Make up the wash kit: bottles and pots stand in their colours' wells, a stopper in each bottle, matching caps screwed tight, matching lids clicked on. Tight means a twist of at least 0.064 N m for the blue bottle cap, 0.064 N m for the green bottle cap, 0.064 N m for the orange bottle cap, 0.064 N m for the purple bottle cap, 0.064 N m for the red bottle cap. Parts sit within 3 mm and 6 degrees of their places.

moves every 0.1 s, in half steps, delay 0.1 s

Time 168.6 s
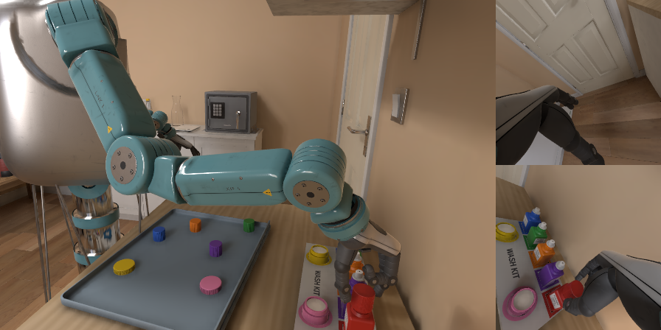C516 R541573345500600499591501543024t515519624i515574625m507544574e458528365 L426591571500600500407500462096t515512623i521394624m504394625e334522562

R500498498502426500500
R496498498502454500500
R498498498500480500500
hold
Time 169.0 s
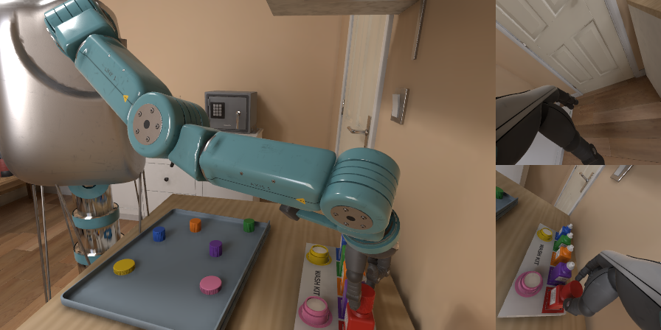C516 R541573345500600501569500572024t515519624i515574625m507544574e468515361 L426591571500600500407500462096t515512623i521394624m504394625e334522562

R500500500500500500500
Rt500501500
R500500500500502500500t500506500i500494500
R500500500500504500500t500512500i500488500
R500502500500512500500t500512500i500488500
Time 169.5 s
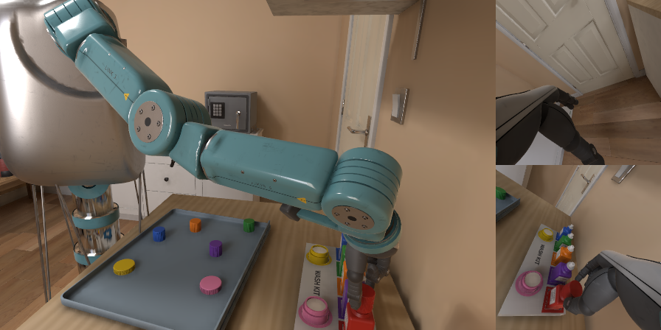C516 R541573345500600501570500572017t515525624i515568626m507544574e467515361 L426591571500600500407500462096t515512623i521394624m504394625e334522562

R500502500500522500500t500501499i500498499
R500502500500546500500t501507497i501492497m500500498
R500502500500574500500t502514496i502486495m500500497
R498502500500594500500t502518495i502484495m500500497e439580544
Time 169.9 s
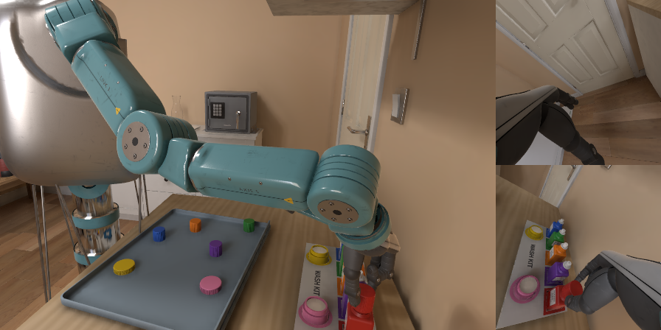C516 R541573345500600500589500545014t515526624i515566625m507544573e458527364 L426591571500600500407500462096t515512623i521394624m504394625e334522562

R498500502500606500500t502518495i502484495m500500497
R500500500500610500500t502518495i503483495m500500497
R502500500500610500500m500500497
R502500500500610500500m500500497
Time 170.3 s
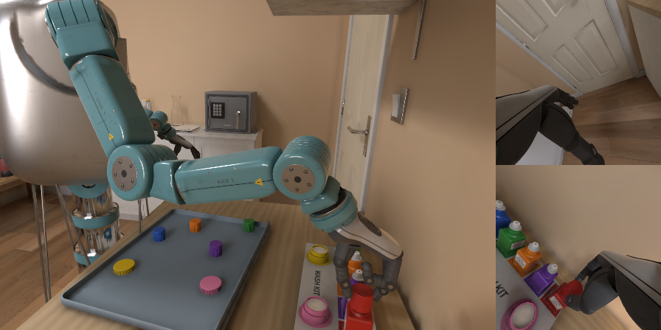C516 R541573345500600501595500469014t515527624i516566625m507544569e452538377 L426591571500600500407500462096t515512623i521394624m504394625e334522562

R502500502500610502500
R502500502500612502500m500500497
R502500502500612502500
R502500502500610502500m500500497
